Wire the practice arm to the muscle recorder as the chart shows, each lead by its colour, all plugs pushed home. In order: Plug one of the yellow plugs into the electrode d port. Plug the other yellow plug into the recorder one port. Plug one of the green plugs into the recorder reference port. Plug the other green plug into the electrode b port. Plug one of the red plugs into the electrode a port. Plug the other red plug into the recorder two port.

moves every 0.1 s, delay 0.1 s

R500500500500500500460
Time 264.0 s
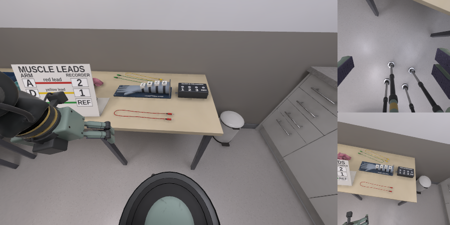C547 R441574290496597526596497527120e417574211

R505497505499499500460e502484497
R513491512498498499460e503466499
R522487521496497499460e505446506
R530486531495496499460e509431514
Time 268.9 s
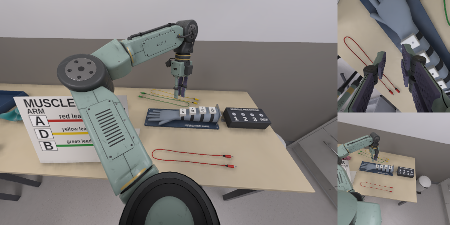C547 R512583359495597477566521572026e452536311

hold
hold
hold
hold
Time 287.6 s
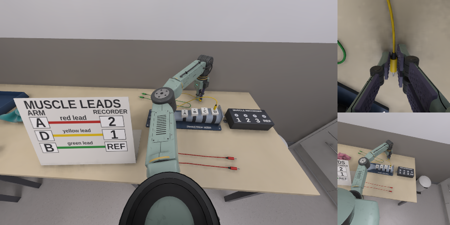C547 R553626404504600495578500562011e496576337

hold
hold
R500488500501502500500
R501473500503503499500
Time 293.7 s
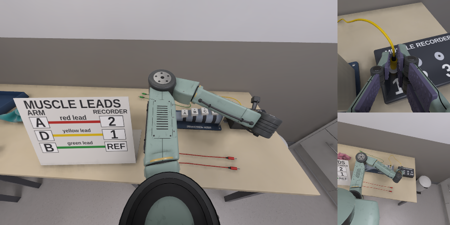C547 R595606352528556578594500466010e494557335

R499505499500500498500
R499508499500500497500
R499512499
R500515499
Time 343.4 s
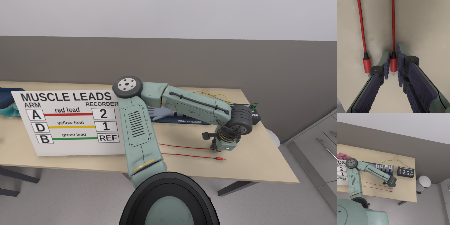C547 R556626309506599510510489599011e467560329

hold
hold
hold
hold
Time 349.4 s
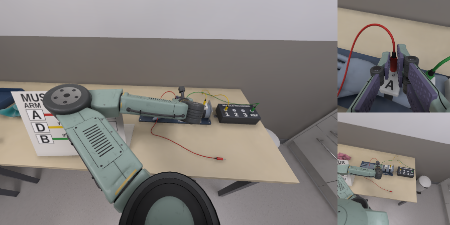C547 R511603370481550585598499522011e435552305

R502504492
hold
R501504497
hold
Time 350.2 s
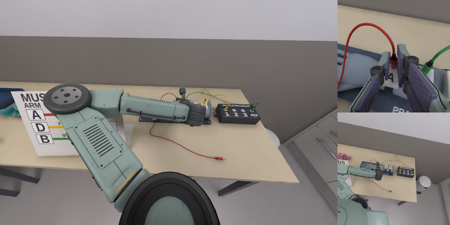C547 R511604368481551584598499522011e435552305

hold
hold
hold
R500505499500500500500
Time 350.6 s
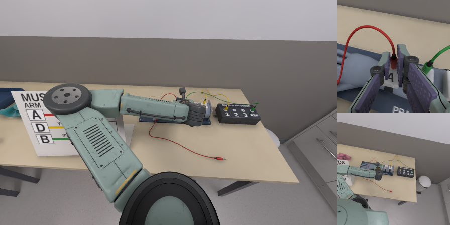C547 R511604368481551584598499522011e435552305

R500508499500500499500
R500512500
R500514500
R500513500
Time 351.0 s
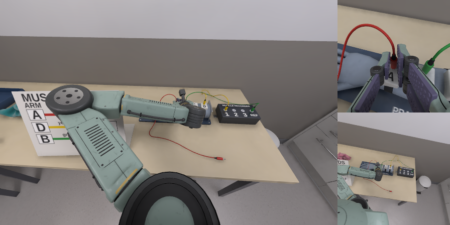C547 R511605368482549585598498522011e435553306

hold
R500507500
R500504501
R500503501
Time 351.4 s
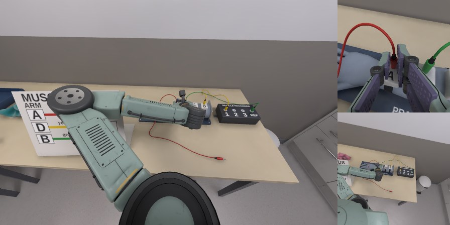C547 R511605368482549585598499522011e436554306

hold
hold
R500500500500500500500
hold
hold
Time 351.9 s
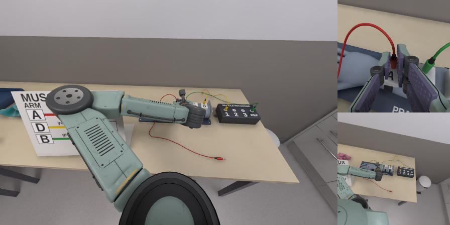C547 R511605367482550585598499522011e435553306

hold
R500501500500500500516
hold
hold
hold
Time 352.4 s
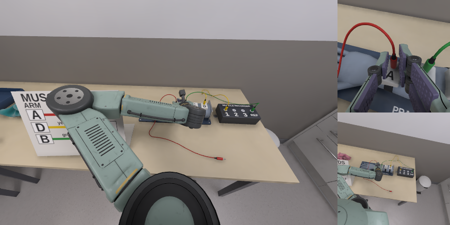C547 R511606367482550585598499522020e435553306

hold
hold
R501497497499500499500
R503492488496499497500
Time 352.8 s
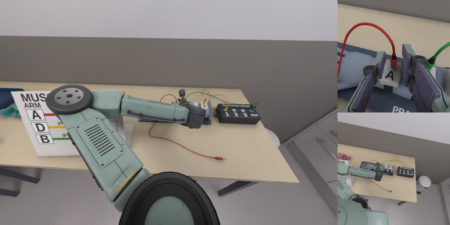C547 R511606367482550585598499522027e435553306

R506485479493498495500
R510477472490496492500
R512474471488494490500
R513474472487493489500
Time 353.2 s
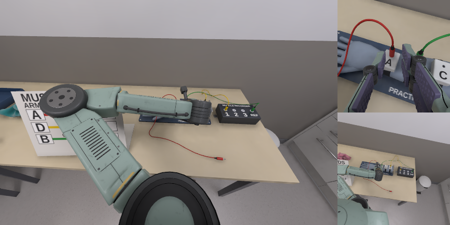C547 R515598358484561578596492527027e435552304

R513478476487493489500
R514480478487492489500e509487504
R514482480487491490500e511476500
R515483481487491490500e511480502
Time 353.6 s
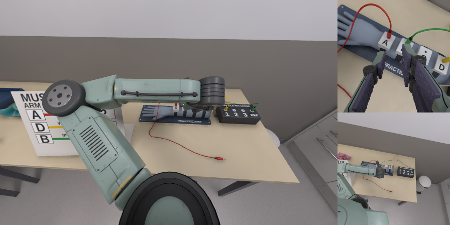C547 R520588347487577563591483539027e437549306

R515485483487490490500
R514488483487490491500
R515490483488490491500
R516490483488489492500
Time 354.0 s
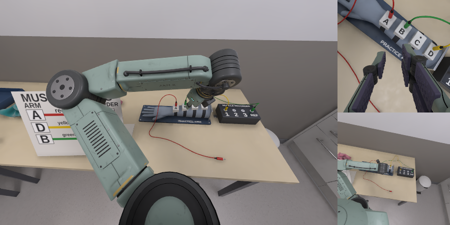C547 R526583340491588546581480555027e442544308

R516492483488488492500
R516495483488488493500
R516497482488487493500
R517499482488487494500e512494506
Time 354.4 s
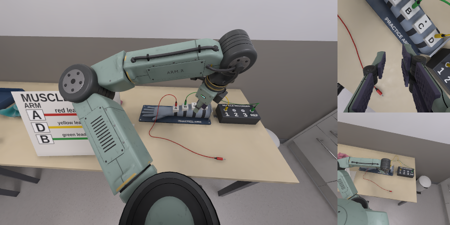C547 R533580332494596529568483571027e448542312

R518502482489487494500e511494505
R518505481489486495500
R519509480489485495500e512504510
R520513478490485496500e513508512
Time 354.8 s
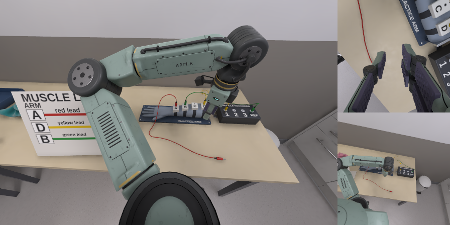C547 R541581324498599512551491586027e453540315

R520518476491485497500
R521524474491485497500
R522531472491485498500
R520536472492486499500e514505510
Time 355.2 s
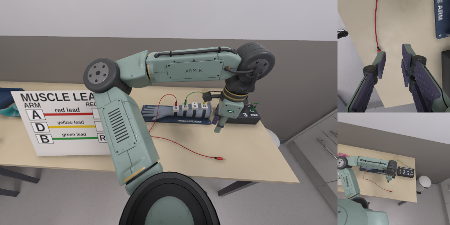C547 R550589314501600498530501595027e459542319

R518537473494488499500e513504509
R514532479496491499500e511505508
R510526484497494499500
R507518490498497499500
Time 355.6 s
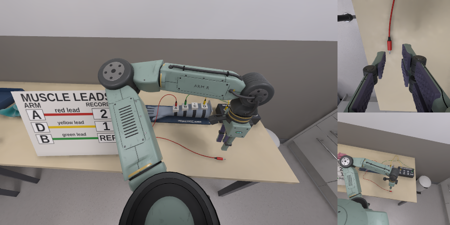C547 R556604303502600491514509599027e465544323

R504511494499498499500
R501504497
R500501499
hold
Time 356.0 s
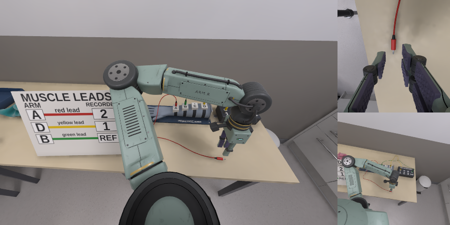C547 R558608301503599489511510599027e467545325

hold
R496510500500501500494
R492521499500502500500
R493529498500502500500e496511502
R496533497e500510503
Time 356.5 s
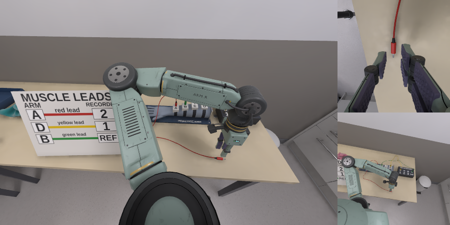C547 R556612301503599489513510599021e466548325

R499528497500501500500e502509504
R500520498
R500512499500500500500
R500506499
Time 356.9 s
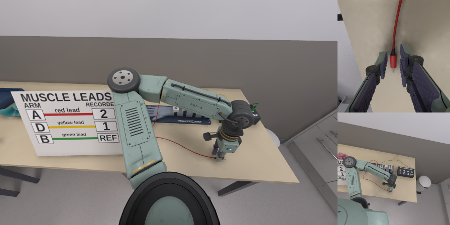C547 R555624300503599489514511598021e466552327

R500502500
hold
R500500500500500500479
hold
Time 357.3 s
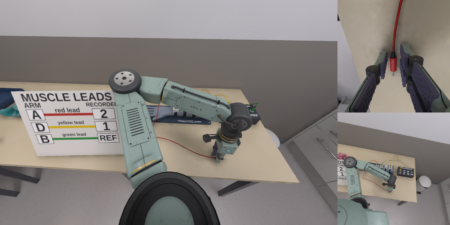C547 R555626299503599489514511598021e466553327

hold
hold
hold
hold
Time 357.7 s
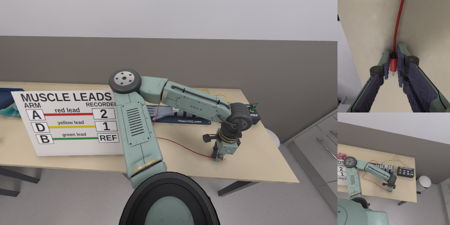C547 R555626299503599489514511598011e466553327

hold
hold
hold
hold
R500488500501503500500
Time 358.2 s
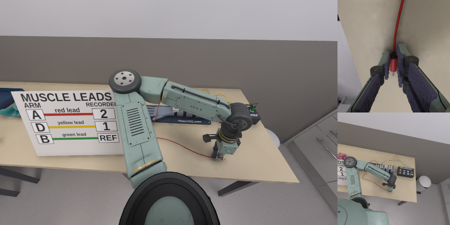C547 R555626299503599489514511598011e466553327

R500474501503506499500
R501460503504510498500e497484493
R502452505505513498500e498481492
R503448508506515499500e501481493
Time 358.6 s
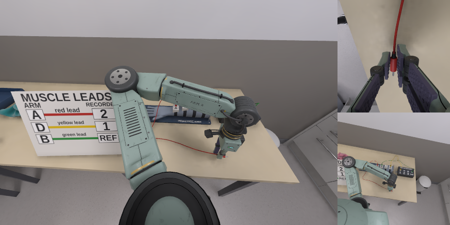C547 R556616300504600492523506597011e465549326

R504448511507517499500e504484495
R506454513507517499500e506487497
R507459514508517500500e508487498
R508464516509517500500e510489499
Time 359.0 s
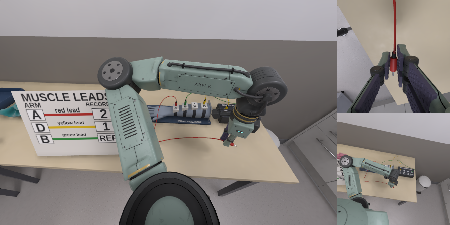C547 R557594304506600501545496589011e466542323

R510468517510516500500e510489499
R511472519510516500500e511490499
R511476520510516501500
R512480520511516501500
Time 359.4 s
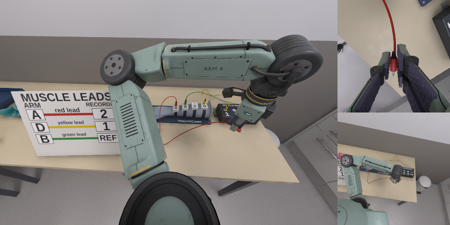C547 R561580311507599513565485575011e470537323

R514483520512515502500
R515487522512514502500
R515490522512514502500
R515493523513514503500
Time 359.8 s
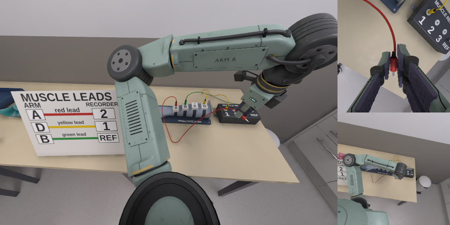C547 R567573320509596527580477555011e476535323

R516496522513514503500e510494499
R517499523514514503500e509496500
R517501523514513504500e512505506
R517504523514512504500e515513511
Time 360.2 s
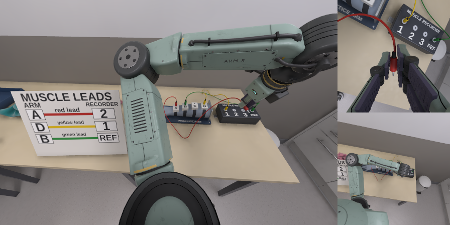C547 R574571330512590542590473533011e480533324

R518508523514511504500
R518511524515511505500
R518513523515510505500e512509506
R518516523515510505500e515517509
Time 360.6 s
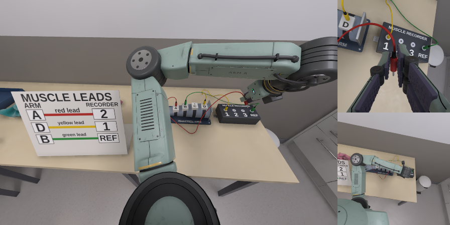C547 R581574340514581558596475511011e486537327

R518519524515509505500e512514508
R518523524516509506500
R517526524517508506500e513515507
R516530525517508506500e514523509
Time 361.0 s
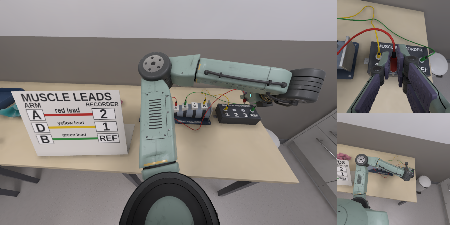C547 R589581351516567572598483493011e492542330

R515534525516507506500e514521508
R512532521513505505500
R508528516510504504500
R504522512507503503500
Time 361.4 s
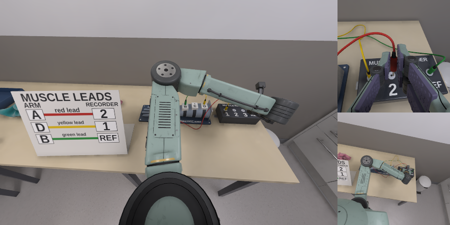C547 R596594361518551584598495482011e498549333

R502516508505502502500
hold
hold
R500501500
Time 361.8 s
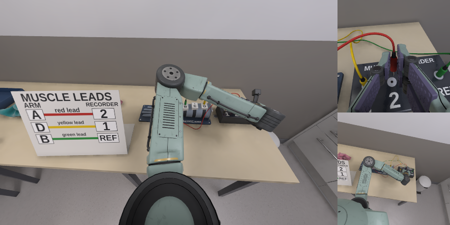C547 R597601365519545587598500479011e500552334

hold
hold
hold
R500501499
R499503499
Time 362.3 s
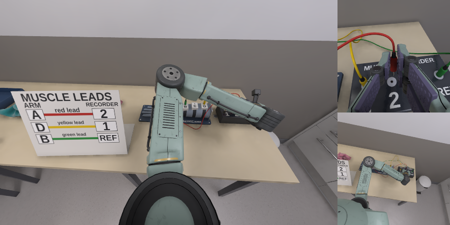C547 R597601365519545587598500479011e500552334

R499505499
R498506499
R498506498
R499505499
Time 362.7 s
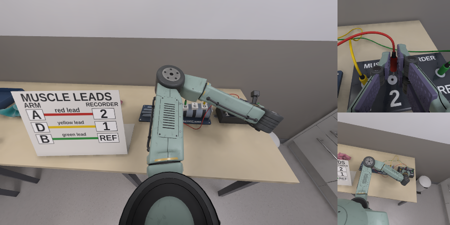C547 R597603364519545587598500479011e500553334

R499505499
R499505500
R500505500
R500505500
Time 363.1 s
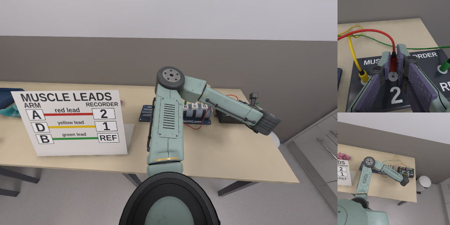C547 R596605364519545587598500479011e500554334

R500500500
hold
hold
hold
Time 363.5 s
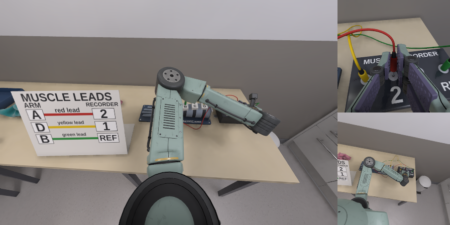C547 R596606364519545587598500479011e500555334

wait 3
R500502499
R500504499
R500504497
R499504496
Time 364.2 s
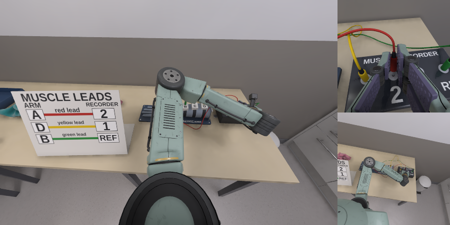C547 R596606364519544587598500479011e501555335

R499504494
R499504493
R499504492
R499505492
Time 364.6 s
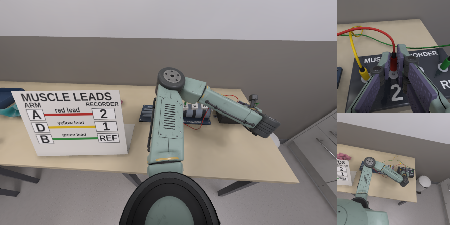C547 R596606363519543588598500479011e501555335

hold
R500504497
hold
hold
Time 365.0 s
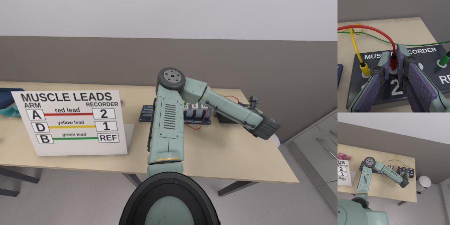C547 R595606361519544588598500479011e501555335

R499505499501500499500
R499509498502500498500
R499513499501500499500
R500516499
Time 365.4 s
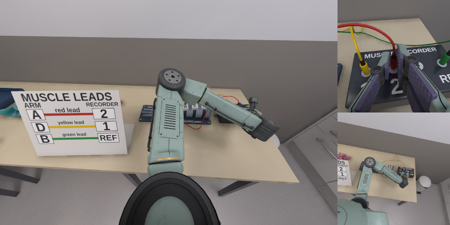C547 R595607361520541589598498479011e501556335

R500516500
R500511500
R500507500
R500504500
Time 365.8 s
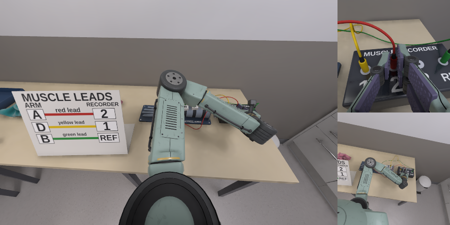C547 R595608361520539590598498479011e502558335

R500503500
hold
hold
R500500500500500500500
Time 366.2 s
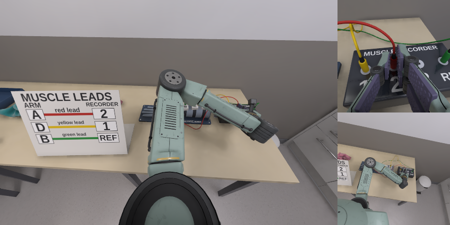C547 R595608360520541589598498479011e502557335

hold
hold
hold
R500500500500500500516
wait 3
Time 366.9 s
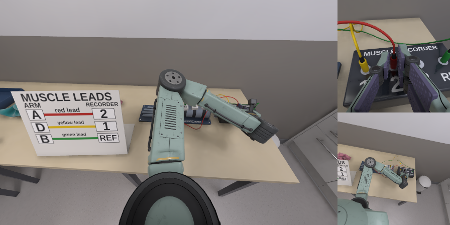C547 R595608360520541589598498479016e501557335

hold
hold
R499499496500500500533
R497494487499500500500
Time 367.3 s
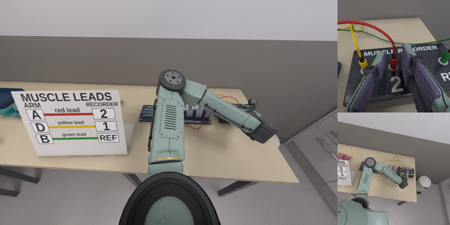C547 R595608360520541589598498479027e501557335

R495486476
R493474468
R493464466
R494456471
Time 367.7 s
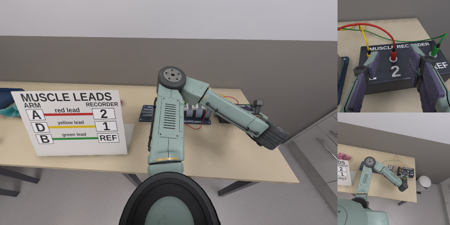C547 R593600349520542589598498478051e502554334

R495455479
R497460487e498477492
R499469493e498481493
R499477496e498489496
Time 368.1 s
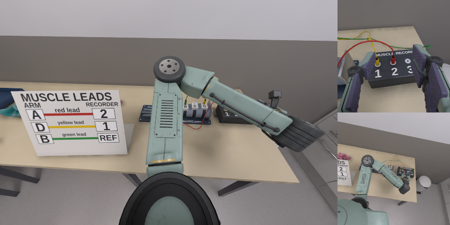C547 R591582341520542589598498479060e501545331

R499486498
hold
hold
hold
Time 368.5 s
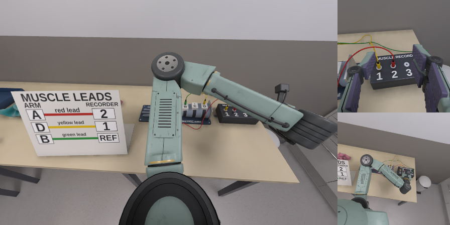C547 R591577340520542589598498479060e500542330

hold
hold
hold
hold
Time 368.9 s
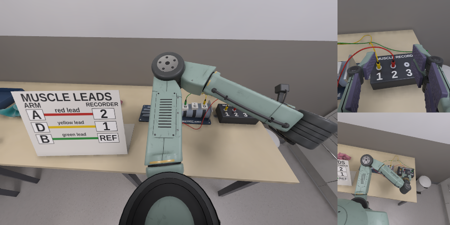C547 R591577340520542589598498479060e500542330

hold
hold
